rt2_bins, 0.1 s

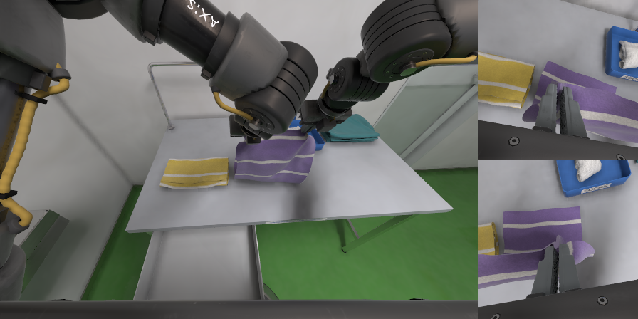R 536 -210 1106, 49 3 -87, 6 -100 0, 4. L 523 -29 1103, 69 5 -72, 7 -100 0, 7. Base. Head 0 47. Camera 129 -1 1402, 68 0 -73, 0 -100 0

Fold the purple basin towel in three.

0 122 128 121 127 134 129 255 121 128 121 128 134 128 238 128 128 128 128 128
